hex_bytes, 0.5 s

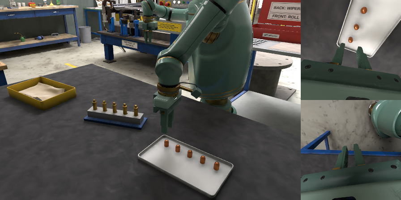R -15 292 1444, -1 100 0, 88 1 -48, 16. L 53 404 632, -1 100 -1, -48 -1 -88, 32. Base. Camera 486, 0 44 90, 100 0 0

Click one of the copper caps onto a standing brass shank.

800800800800800800DA48007F5AA8800800800B5C800800800
